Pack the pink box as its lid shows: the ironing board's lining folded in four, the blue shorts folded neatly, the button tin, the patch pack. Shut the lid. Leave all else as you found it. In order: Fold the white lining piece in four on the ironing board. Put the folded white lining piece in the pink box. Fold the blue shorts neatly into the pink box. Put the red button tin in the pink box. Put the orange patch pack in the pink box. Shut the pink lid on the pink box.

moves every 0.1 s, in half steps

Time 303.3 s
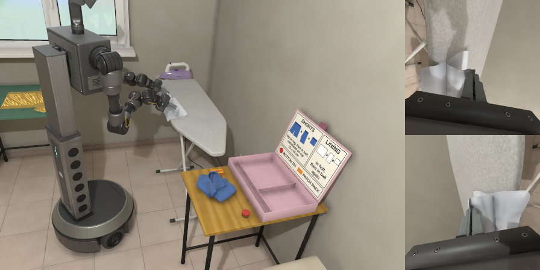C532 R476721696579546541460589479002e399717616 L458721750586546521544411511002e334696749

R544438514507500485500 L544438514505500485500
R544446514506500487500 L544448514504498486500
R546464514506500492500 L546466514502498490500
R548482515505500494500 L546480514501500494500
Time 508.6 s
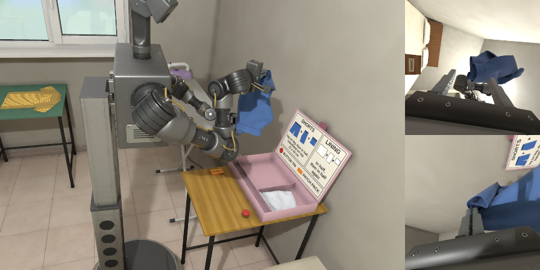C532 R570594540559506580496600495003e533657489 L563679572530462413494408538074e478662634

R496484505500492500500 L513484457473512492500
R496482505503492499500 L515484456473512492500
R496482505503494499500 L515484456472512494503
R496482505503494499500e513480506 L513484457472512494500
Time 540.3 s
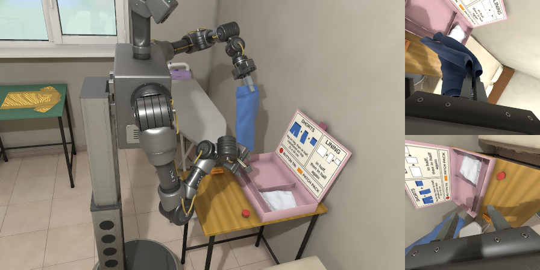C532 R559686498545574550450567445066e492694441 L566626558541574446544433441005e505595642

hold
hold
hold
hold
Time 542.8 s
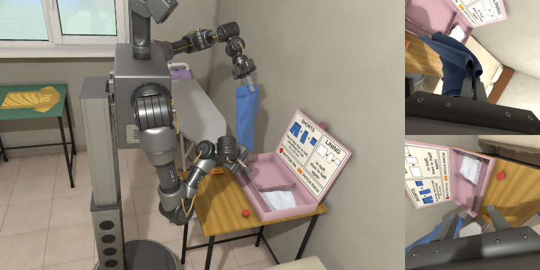C532 R559686498545574550450567445066e492694441 L566626558541574446544433441005e505595642

hold
hold
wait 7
L504504502499488502500e498488499
L508510501501476503500e500480500
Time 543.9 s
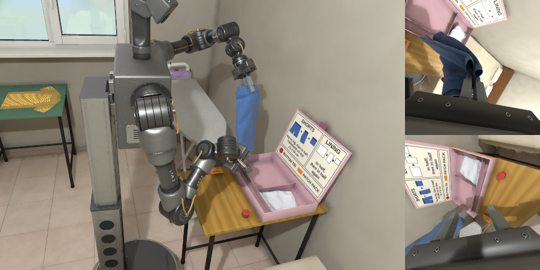C532 R559686498545574550450567445066e492694441 L566626559542574448547433443005e505594643

L510512502501472503500e505482494
L510512502501474503500
L509512504501474503500
L509512504501472503500e510478487
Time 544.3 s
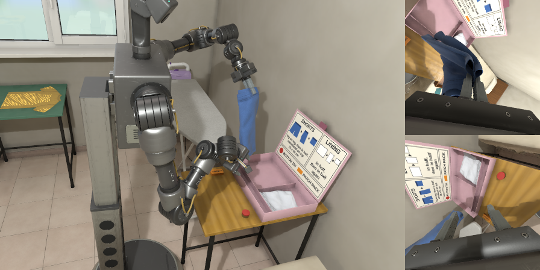C532 R559686498545574550450567445066e492694442 L568629559550575457558434453005e507592641

L511512505501470503500e511470485
L509512504501472503500e510462483
L507512503501474503500e511462481
L508512506501472503500e514470478
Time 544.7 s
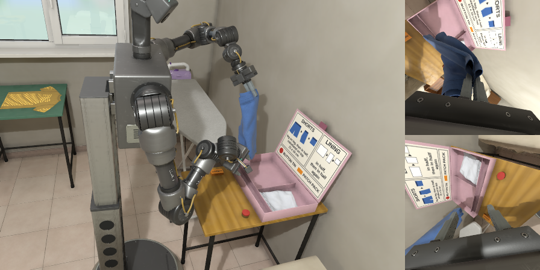C532 R559686498545574550450567445066e492693442 L570632560556577469568436465005e509584637

L508512506501472503500e517470473
L509514504503472503500e518462471
L509512504503472503500e517456468
L507512503501472503500e516456465
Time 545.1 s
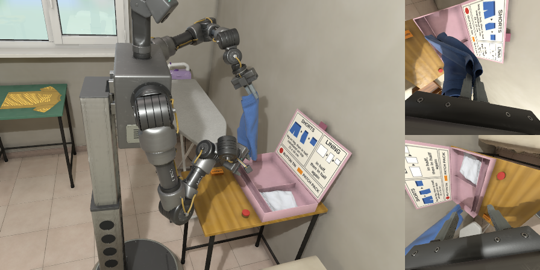C532 R559686498545574550450567445066e492693442 L573635561560578482575438480005e512577631

R498500499 L506512505501472503500e515456463
L506512505501472503500e515454458
L506512505501472503500e515458456
L506512505501472503500e515458452
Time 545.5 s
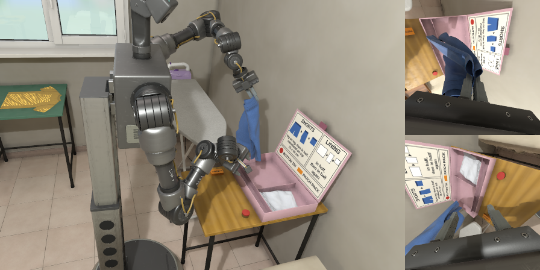C532 R559686498545574550450567445066e492693442 L574638562561579494579439495005e515568623

L506512505501472503500e514460449
L506512505501472503500e515464448
L506512505501472503500e517474448
L506512505501472503500e515476448
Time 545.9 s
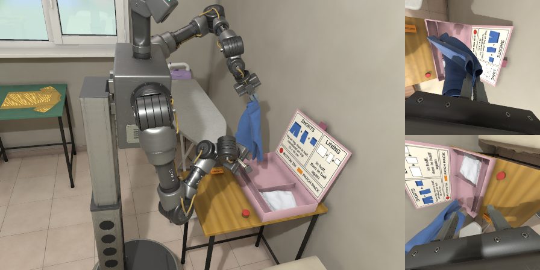C532 R559686498545574550450567445066e492693442 L576641564559580507580441511005e519561612

L505512504501472503500e514476445
L505512504501474503500e513484451
L503506503501484503500
hold
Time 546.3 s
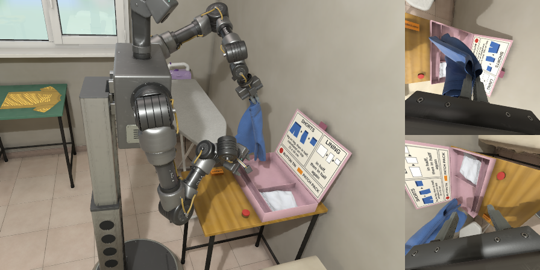C532 R559686498545574550450567446066e492693442 L577643564555581517578442524005e521558603

hold
hold
hold
hold
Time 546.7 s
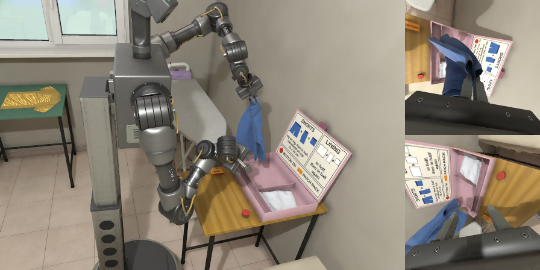C532 R559686498545574550450567445066e492693442 L577643565555582517578442524005e521558602

hold
hold
hold
hold
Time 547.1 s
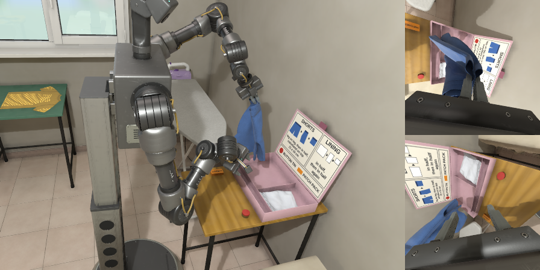C532 R559686498545574550450567445066e492693442 L577643564555582517578442524005e521558603

hold
hold
hold
hold
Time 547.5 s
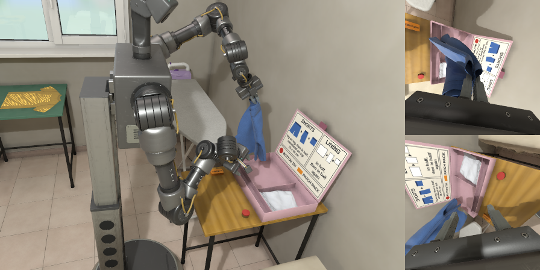C532 R559686498545574550450567445066e492693442 L577643564555582517578442524005e521558603

hold
hold
hold
hold
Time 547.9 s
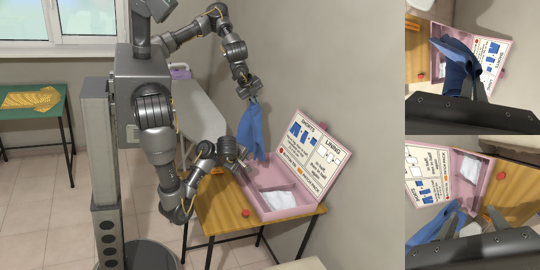C532 R559686498545574550450567445066e492693442 L577643565555582517578442524005e521558603

hold
hold
hold
hold
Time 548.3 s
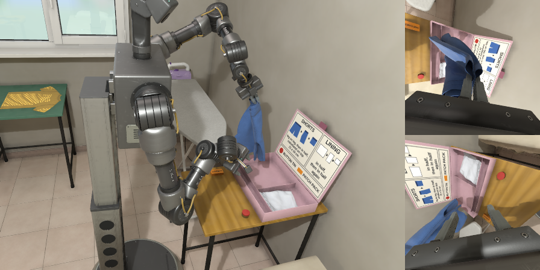C532 R559686498545574550450567445066e492693442 L577643565555582517578442524005e521558603

hold
hold
hold
hold
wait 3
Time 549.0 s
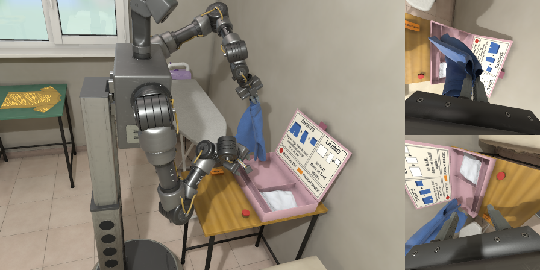C532 R559686498545574550450567445066e492693442 L577643565555582517578442524005e521558603

hold
hold
L496512498496500509500
L494524499494500519500
L495530502493500521500
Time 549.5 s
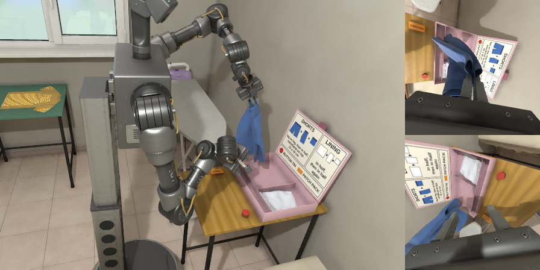C532 R559686498545574550450567445066e492693442 L576646564549586515582448526005e522560604

L495528502493500521500
L493528501492500523500
L493528501492500523500
L491528500492500523500
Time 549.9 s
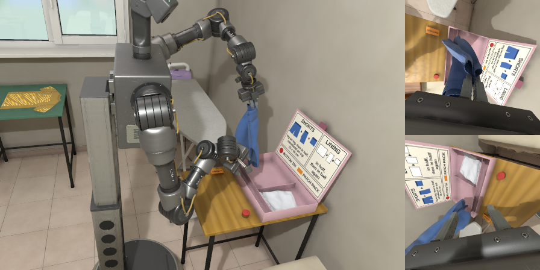C532 R559686498545574550450567445066e492693442 L575652565535593511589463528005e523565606

L493526501495500522500
L496516500496500514500
hold
hold
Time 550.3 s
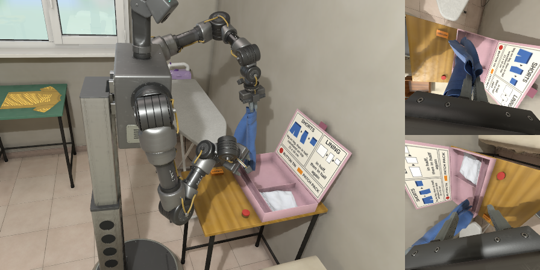C532 R559686498545574550450567445066e492693442 L574656565525596508592473529005e524567606

hold
hold
hold
L499498502
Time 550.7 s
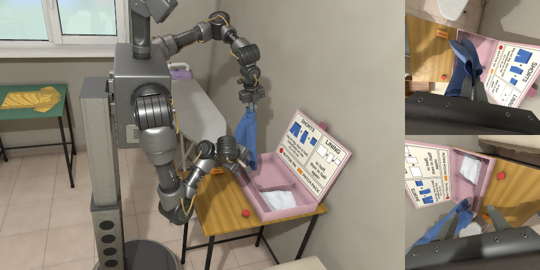C532 R559686498545574550450567445066e492693442 L574656565526596508592473529005e524567606

hold
hold
hold
hold
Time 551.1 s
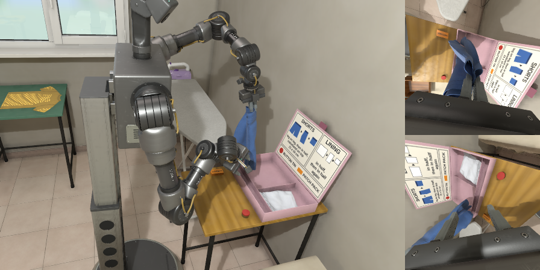C532 R559686498545574550450567445066e492693442 L574655565526596508592473529005e524567606

R503498499
R512494499499504497500
R522486499499506493500
R535478500499508488500
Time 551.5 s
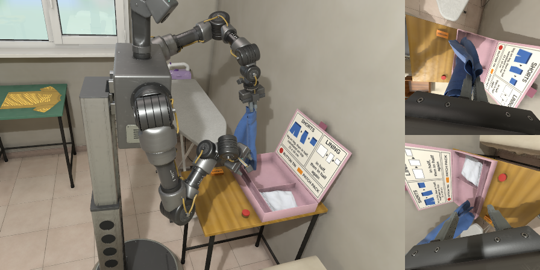C532 R561684498548573548450568446066e494693441 L574655565526596508592473529005e524567606

R544472500498512486500
R554462502498514481500
R561450506502516477500
R568438511504516471500
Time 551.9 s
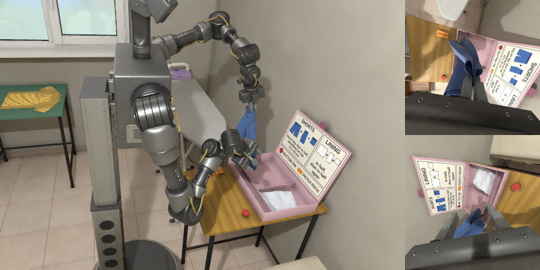C532 R572676499562566542455574450066e502690438 L574655565526596508592473529005e524567606

R570426516508514468500e550478486
R566416523511512466500e552476486
R563404535517508464500e558470483
R554398545522502462500e563464478
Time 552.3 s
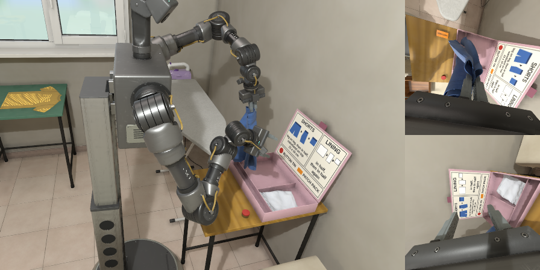C532 R587659504580546539470586460066e515684434 L574656565526596508592473529005e524567606

R541396554524496461500e563460478
R528398563527488464500e564454476
R514404570527480469500e564448470
R501416575527470475500e565440464
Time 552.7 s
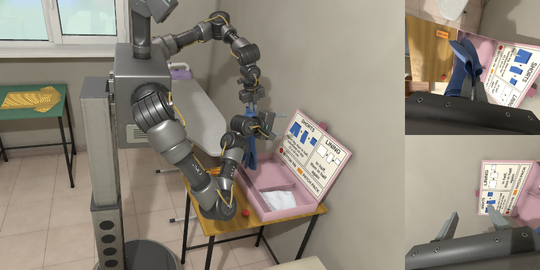C532 R595638516585516551496597476066e528675430 L574656565526596508592473529005e524567606

R489434576524462485500e564434461
R480454572520458494500e562428460
R472476562514454502500e558424458
R469498549507454514500e552422458
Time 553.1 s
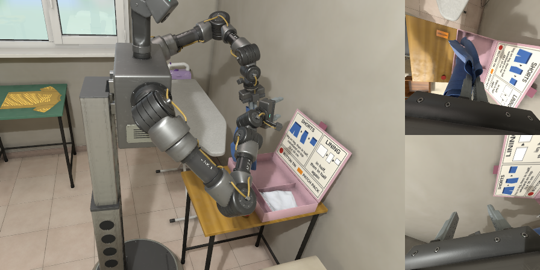C532 R591627531568502574507599491066e541661422 L574656565526596508592473529005e524567606

R468518536502454525500e548418458
R470534517493458534500e541418459
R475546497487464543500e535418461
R481554478481472551500e530420463
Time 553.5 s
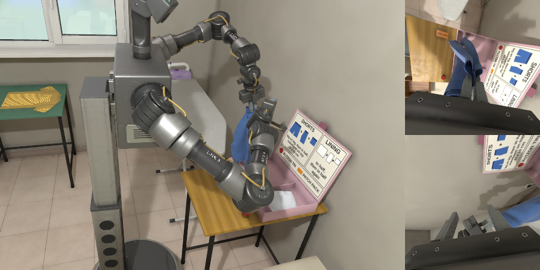C532 R586633536541516590487598488066e549645414 L574656565526596508592473529005e524567606

R485558460477482555500e523422464
R488556444472490557500e518424464
R491550432472496557500e513428466
R493544424470504557500e509436471
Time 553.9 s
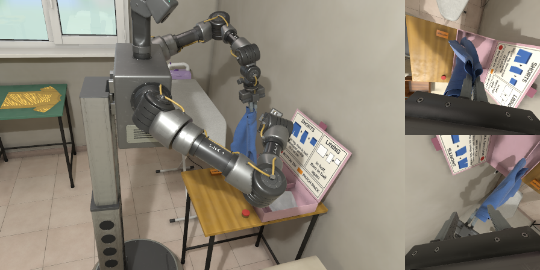C532 R583645525521545587450582470066e553630407 L574656565526596508592473529005e524567606

R496536421472510553500e505442474
R494530421473514549500e503446475
R494522422474516548500e501452478
R495514429477518542500e499458482
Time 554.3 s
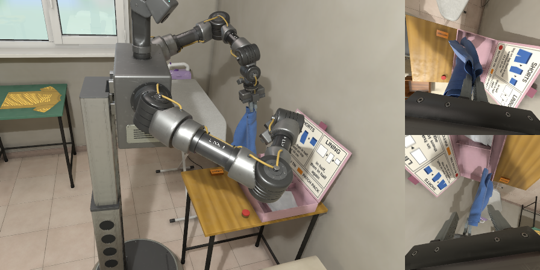C532 R582652509508565575422551464066e553619401 L574656565526596508592473529005e524567606

R493510438480518535500e500466487
R493508448483516527500e499474488
R494502460487512523500e498478490
R497500472491508516500
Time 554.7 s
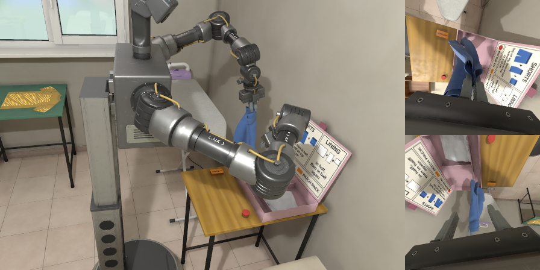C532 R581653497501575566409529470066e553613398 L574656565526596508592473529005e524567606

R499500484494504508500
R498500495
hold
R499500502500500500500
hold
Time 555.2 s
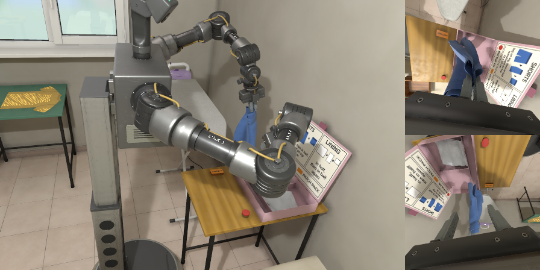C532 R580653495500576564407524471066e553612398 L574656565526596508592473529005e524567606

hold
hold
R498498530499500502503
R497498560499500502505
R498496578499500502500
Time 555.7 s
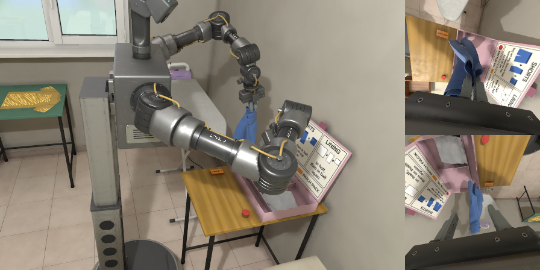C532 R580653501499577564407523471071e555612403 L574655565526596508592473529005e524567606

R498496578
R497496575499500502500
R496496573499500502505
R497496569
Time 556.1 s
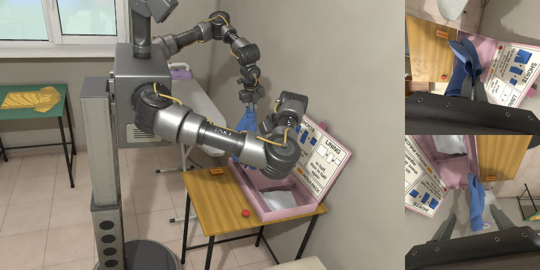C532 R580652517497577564407521470076e561612417 L574656565526596508592473529005e524567606

R497496565499500502500
R498498543
hold
hold
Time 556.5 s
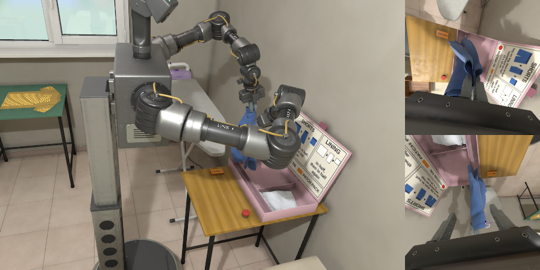C532 R580652527497577563407520470076e563611426 L574656565526596508592473529005e524567606

hold
hold
hold
hold
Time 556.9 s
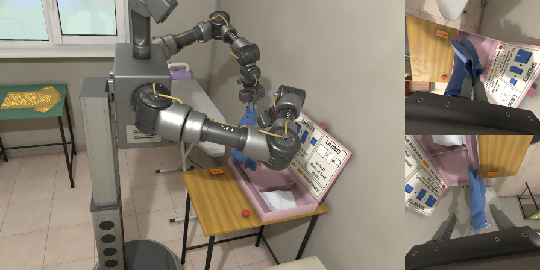C532 R580652526497577563407521470076e563611426 L574655565526596508592473529005e524567606

hold
hold
hold
hold
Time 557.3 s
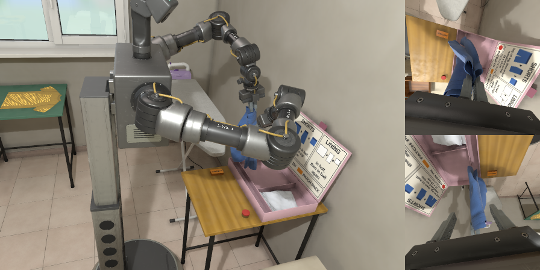C532 R580652526497577563407521470076e563611426 L574656565526596508592473529005e524567606

hold
hold
hold
hold
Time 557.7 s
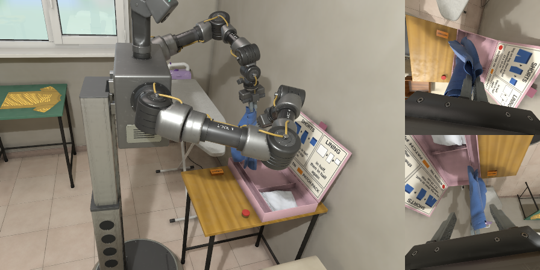C532 R580652526497577563407521470076e563611426 L574656565526596508592473529005e524567606

hold
hold
hold
hold
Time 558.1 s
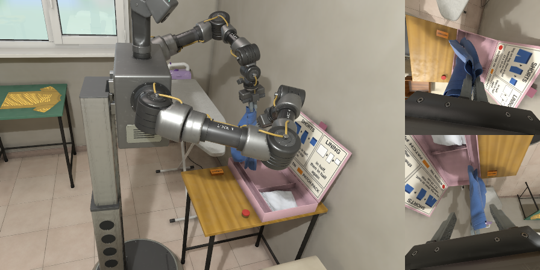C532 R580652526497577563407521470076e563611426 L574655565526596508592473529005e524567606

hold
hold
hold
hold
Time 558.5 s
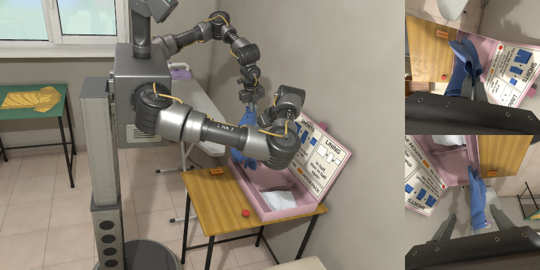C532 R580652526497577563407521470076e563611426 L574656565526596508592473529005e524567606

hold
hold
hold
hold
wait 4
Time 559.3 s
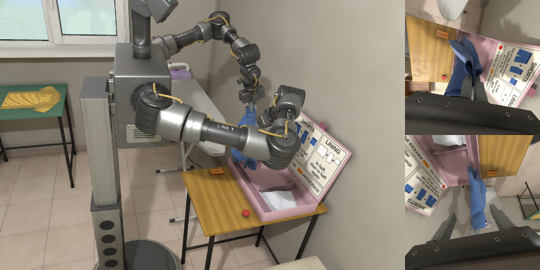C532 R580652526497577563407521470076e563611426 L574656565526596508592473529005e524567606

R494506519506500501503
R487512538510498502504
R486516546513498501500
R487514547513498501505
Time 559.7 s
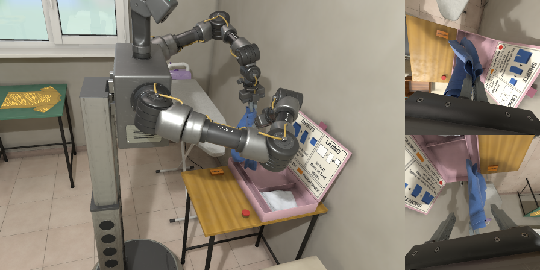C532 R578654533496573568407522471080e563615429 L574655565526596508592473529005e524567606

R486516544512498503500
R485514544512498503500
R485514542509498500500
R487514538504498500500e500510524
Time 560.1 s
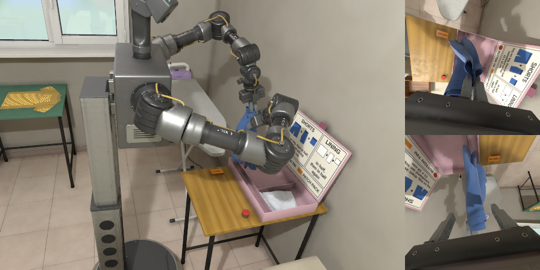C532 R575658542493568573407522471082e563622434 L574656565526596508592473529005e524567606

R490514537
R490514537502500501500
R487516538
R491514535502500501497
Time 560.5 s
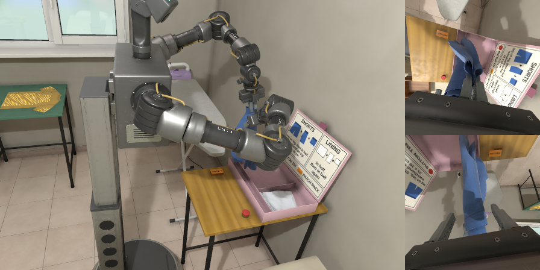C532 R573661550493567574407522471082e563623440 L574656565526596508592473529005e524567606

R502508521499500497500
R515502505497502497500
R521498498495502496500
R521498497495502498500
